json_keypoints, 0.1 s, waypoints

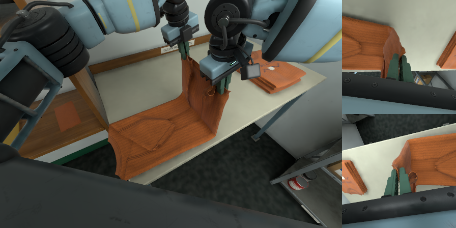R 496 -71 1085, 19 -22 -96, -63 72 -29, 5. L 660 61 1086, 18 -22 -96, 63 -72 29, 5. Base. Head 12 52. Camera 166 15 1350, 61 12 -78, 20 -98 0
{"right": {"points": [473.8, -44.4, 1200.3, 504.0, -80.2, 1089.1, 488.1, -62.0, 1081.8]}, "left": {"points": [637.8, 87.6, 1200.9, 667.7, 52.3, 1089.5, 652.0, 70.3, 1082.4]}, "base": [0.0, 0.0, 0.000], "head": [0.202, 0.902]}

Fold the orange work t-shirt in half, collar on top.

{"right": {"points": [456.2, -24.2, 1213.1, 489.4, -63.1, 1103.7, 472.6, -43.8, 1095.0]}, "left": {"points": [619.0, 108.6, 1214.7, 651.9, 70.2, 1105.0, 635.3, 89.3, 1096.6]}, "base": [-0.1, 0.0, 0.000], "head": [0.203, 0.902]}
